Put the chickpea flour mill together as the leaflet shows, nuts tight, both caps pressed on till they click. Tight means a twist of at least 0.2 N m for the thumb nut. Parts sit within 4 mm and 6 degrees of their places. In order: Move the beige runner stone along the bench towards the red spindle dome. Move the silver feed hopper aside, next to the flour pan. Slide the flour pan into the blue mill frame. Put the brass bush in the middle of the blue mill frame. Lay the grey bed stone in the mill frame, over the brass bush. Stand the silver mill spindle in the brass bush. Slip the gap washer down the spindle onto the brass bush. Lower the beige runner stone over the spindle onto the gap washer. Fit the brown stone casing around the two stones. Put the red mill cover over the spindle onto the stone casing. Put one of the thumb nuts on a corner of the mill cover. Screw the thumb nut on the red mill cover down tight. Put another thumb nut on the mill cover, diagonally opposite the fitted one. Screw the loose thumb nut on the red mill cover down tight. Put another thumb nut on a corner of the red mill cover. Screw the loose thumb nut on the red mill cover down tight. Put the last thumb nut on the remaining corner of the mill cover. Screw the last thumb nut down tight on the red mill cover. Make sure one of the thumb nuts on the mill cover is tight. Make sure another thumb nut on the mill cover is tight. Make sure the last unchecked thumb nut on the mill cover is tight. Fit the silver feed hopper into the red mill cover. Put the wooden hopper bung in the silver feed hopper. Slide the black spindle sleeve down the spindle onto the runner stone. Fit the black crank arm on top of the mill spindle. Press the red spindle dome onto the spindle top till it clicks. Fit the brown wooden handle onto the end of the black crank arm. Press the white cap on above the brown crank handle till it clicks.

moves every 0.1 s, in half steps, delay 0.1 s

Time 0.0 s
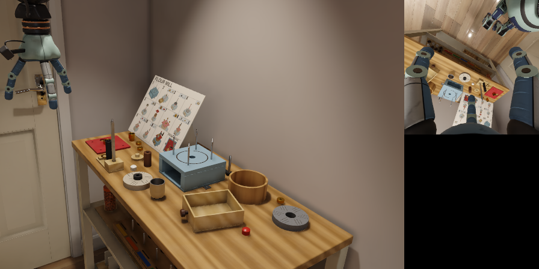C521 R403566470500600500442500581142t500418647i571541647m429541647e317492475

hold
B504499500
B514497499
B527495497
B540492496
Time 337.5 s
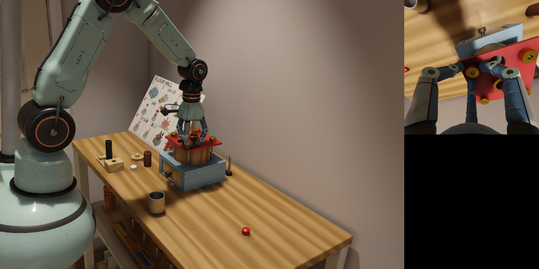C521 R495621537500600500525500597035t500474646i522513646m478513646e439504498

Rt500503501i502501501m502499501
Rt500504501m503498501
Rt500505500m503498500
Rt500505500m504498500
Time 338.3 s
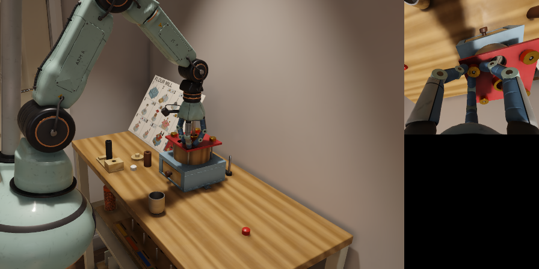C521 R496621536500600500522500598022t500484648i522513646m486508647e440504498

Rt500502499i499500500m501499500
Rt500510496i491495496m508495495
Rt500513495i487493495m512494493
Rt500513494i488492494m513493492
Rt500514493i486491493m515492491
Rt500516492i484489491m517490489
Rt500518491i481488490m519489487
Rt500520489i479486488m522488485
R499498502500504500500t500521488i477485486m524487483
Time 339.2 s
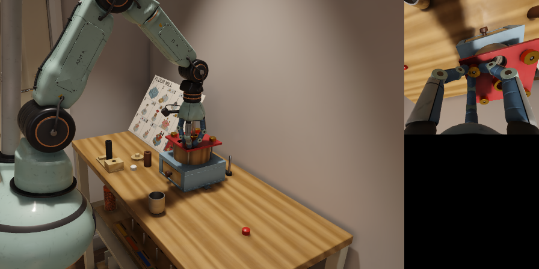C521 R496621536500600500522500598017t500486646i519512645m488506646e440504498

R499498502500516500500
R499498502500530500500
R499498502500538500500
R498498503500540500500
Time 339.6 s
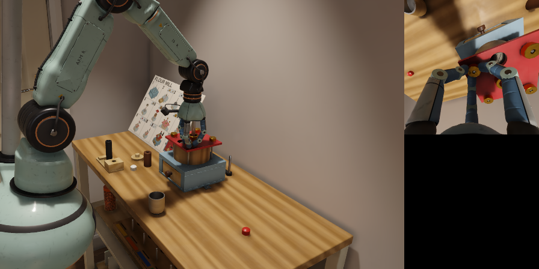C521 R496621536500600500536500593017t500486646i521510645m490507645e440504498

R498498503500536500500i474489485m521485484
R498498503502530501500
R498498503502530501500i471492485m519483484
R498498506500528500500
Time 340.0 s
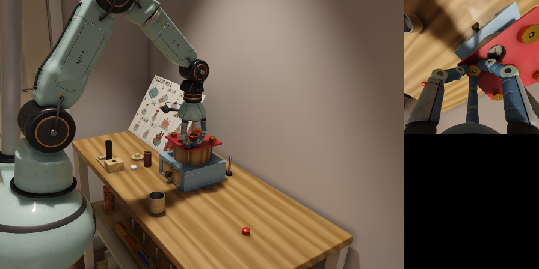C521 R496621536500600500558500582017t500486646i523506645m492509645e440504498

R498498506501522498500i470495485m517482485
R498498506501516498500
R498498506500512500500t501521488i469496485m516481485
R498498506500512500500
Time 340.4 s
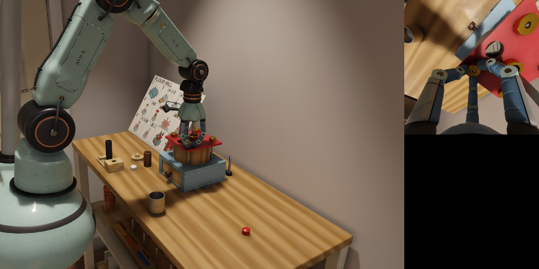C521 R496621536500600500568500573017t500486646i523507645m492509645e440504498

R499500502500498500500
Rt501521488i468497485m516480485
R500500503
hold
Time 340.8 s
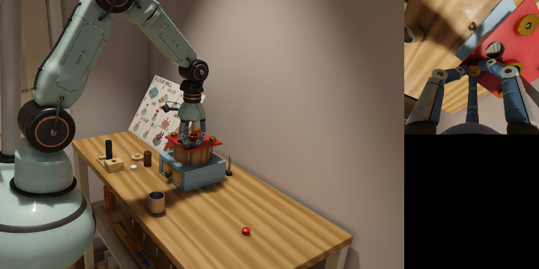C521 R496621536500600500567500574017t500487646i523508646m492508645e440504498

Rt501521488i468497484m515479484
R498500506501484498500t501512494i481497492m510490492
R494500511501448498500t500501500i498500500m501499500
R493500512500438500500t500498500i502500500m500502500
R494500511500464500500t500497499i505500500m499503499
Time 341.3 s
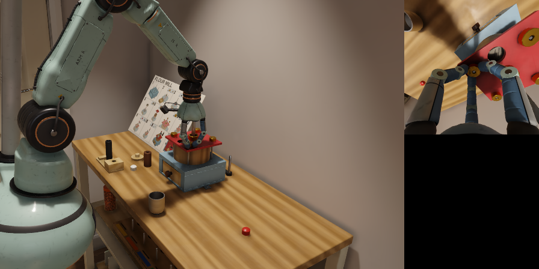C521 R495621536501600500553499585018t500485647i522510646m489507646e440504498

R495500506500488500500t500490499i510504500m492508499
Rt500489499i505505501m491508499
Rt500490500i500504501m490507500
R500496500t500497500i495501501m495502501
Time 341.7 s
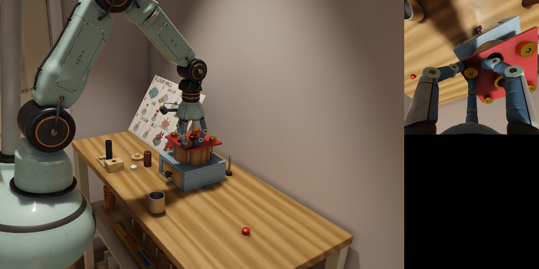C521 R495621538501600500538500592039t500473646i529513646m480513645e439504498

R500482500t500501500
R500460500m501498501
R500430500
R500404503i499500500
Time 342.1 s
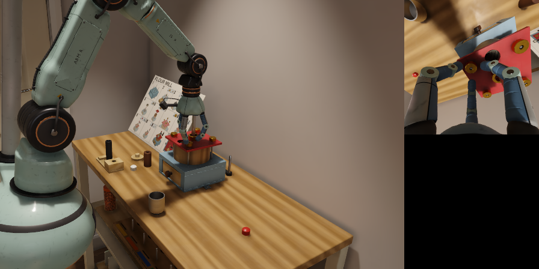C521 R495615538501600500539500592039t500473646i524513647m476514647e437502497

R503392515
R507396536
R513420568
R519448596
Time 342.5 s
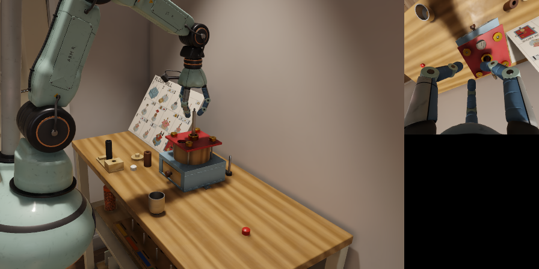C521 R495594541501600500539499592038t500473646i524513647m477513647e431499493

R524480612
R522512613
R519552596
R513584568
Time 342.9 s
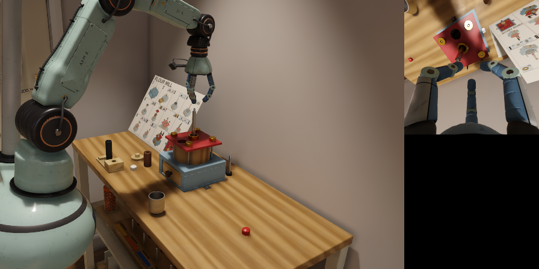C521 R500590566500600499539500592038t500473646i524513647m477513647e439506505

R507606536
R502610514
R500590503
R500568500
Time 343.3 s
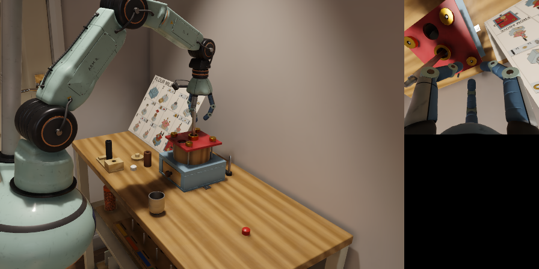C521 R502611573500600500539500592038t500473646i524513647m477513647e446514514

R500548500
R498534499t500504501i495497500m505497500
hold
R500504500t500505500i495497500m505497500
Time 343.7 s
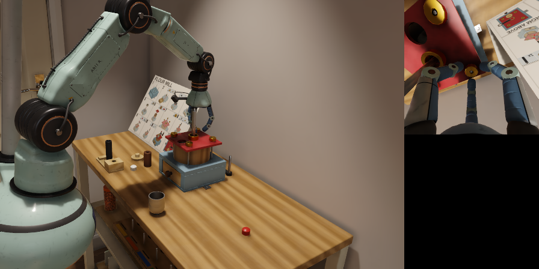C521 R502620573500600500539500592036t500474647i523513647m478513647e448518517

Rt500506500i495497500m505497500
Rt500506500i495497500m505497500
Rt500501500i499500500m505497500
Rm505497500
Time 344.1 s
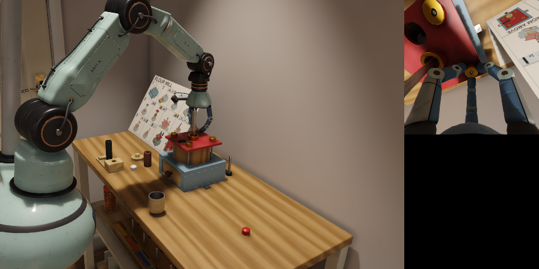C521 R502621572501600500539500592022t500479648i518510648m485509647e449518517

Rt500505498i495497498m503498498
Rt500513495i485491493m511493493
Rt500518492i479488488m517490488
Rt500518491i479487487m518489488
Ri480487488
Rt500519491i479485487m520488487
Rt500521490i477484485m522487485
Rt500523488i475482482m525486482
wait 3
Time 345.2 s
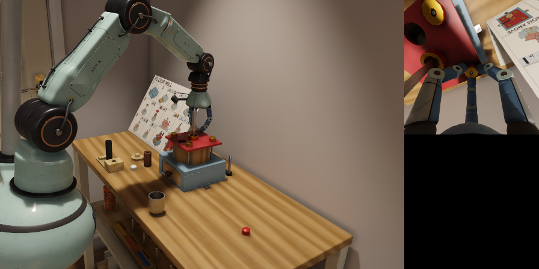C521 R502621572500600500539500592018t500481647i515510647m488508646e449518517

R503498500
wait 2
R502498501500516500500i476481482m524485483
R502498501500532500500
R502498501500538500500
R500498500500538500500t500521490i477485485m520486486
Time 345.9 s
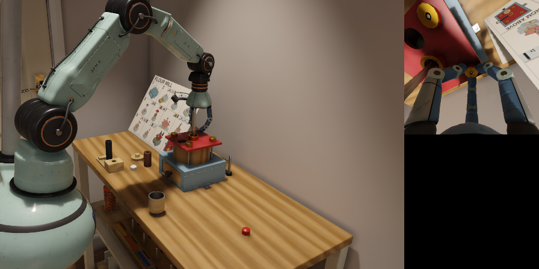C521 R502621573500600500549500587018t500481647i516508647m489508646e449518517

R500498500501534498500t500517492i480489488m514488490
R500498500501530498500t500519490i476489486m515485488
R499498502500528500500t500522489i473489484m517483486
R499498502500528500500t500524488i470489482m518480484
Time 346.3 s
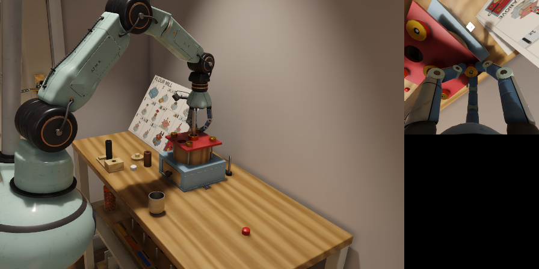C521 R502621572501600500570500571018t500481647i518505647m491510646e449518517

R499498502502528501500t500523488
R499498502502528501500i469491482m517478484
R500498503500522500500m516477484
R500498503501514498500i469493482m515476484
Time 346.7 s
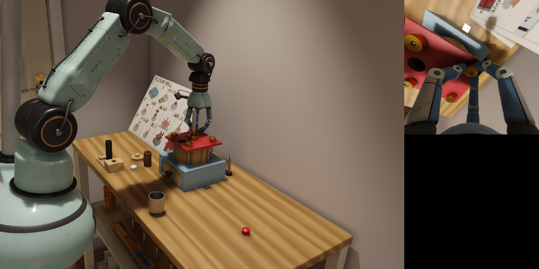C521 R502621572500600500581500558018t500481647i518504646m492511645e449518517

R500498503501512498500
R500498503500512500500t501524487i468494482m514475484
R499498504500510500500
R500500500500498500500t501524488i468495482m513473484
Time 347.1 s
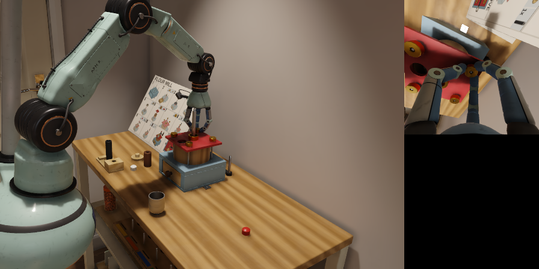C521 R502621572500600500587500548018t500481647i518504646m492511645e449518517

Rt501524488i468495482
Rt501523487m513472483
Rt501524487i468495482m513472483
Rt501524487i468495482
R499500502500490500500t501516492i478494489m509480490
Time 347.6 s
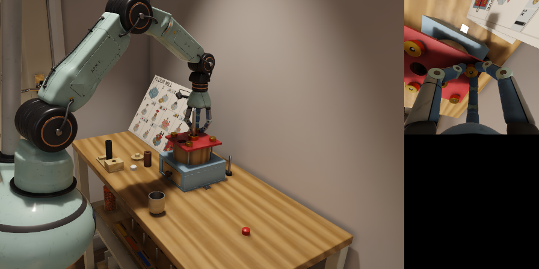C521 R502621572500600500587500550018t500481647i517505646m491510645e449518517

R497500500501456498500t500504498i495498498m502495498
R494500501501436498500t500498500i502500500m499501500
R496500499500458500500t500497500i504500500m498502500
Rt500494500i507501500m494504500
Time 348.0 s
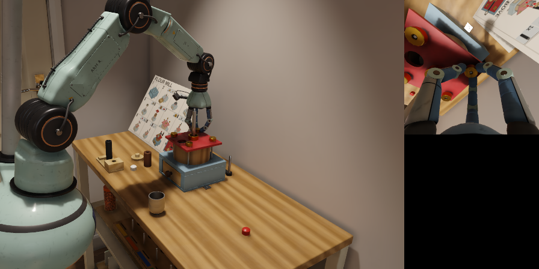C521 R502621572501600500574499567019t500480647i517508647m489510646e448517517

Rt500493500i508504500m490505500
R500500500500500500500t500496500i505505500m490503500
Ri501504500m494501500
R500496500m498499500
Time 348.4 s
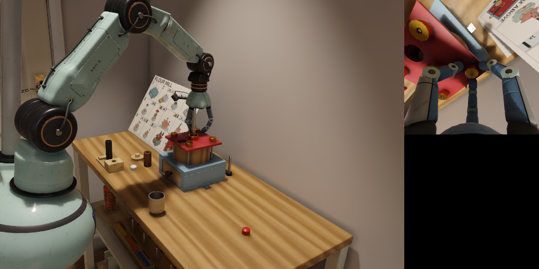C521 R502621572500600500565500576037t500473647i525511647m479515646e448517517

R500482500
R500462500
R500432500
R501406498
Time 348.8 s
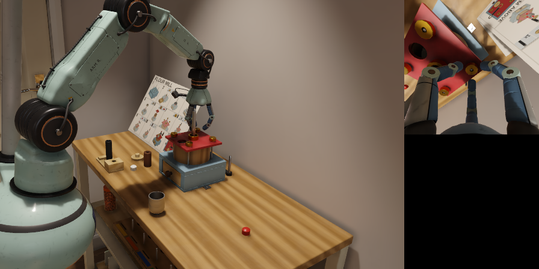C521 R502617572500600500565499576038t500473647i524513647m477514646e447516516

R503392492500504500500
R513398480500512500500
R535436448499532502500
R554482423499546502500
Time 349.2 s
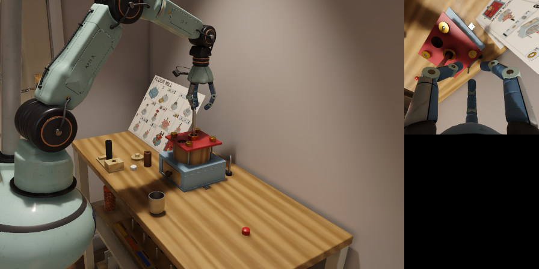C521 R503595570501600501568499573038t500473647i524513647m477514646e443510510

R558526416500550500500
R548560428500544500500
R529590456498526499500
R513600483498512499500
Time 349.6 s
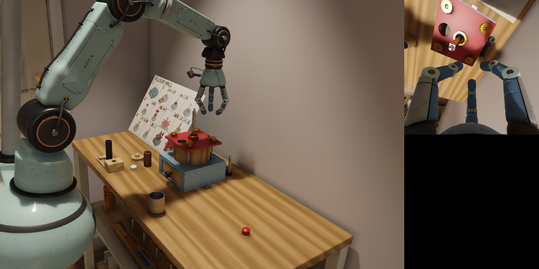C521 R514598554500600501589499546038t500473647i524513647m477514646e447510504

R504584495
R500564500500500500500
R498544499
R500530500t500506500i495498500m503497501
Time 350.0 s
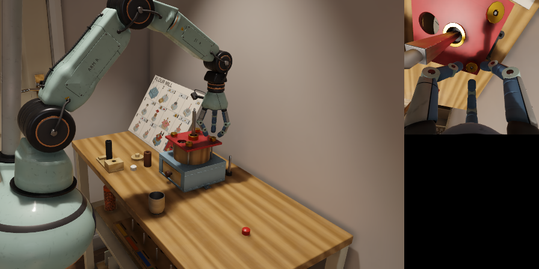C521 R515615551500600500591500541038t500473647i524513647m477514646e452514507

R500516500
Rt500506500i495497500m504497500
Rt500506500i495497500m506497500
Rt500506500i495497500
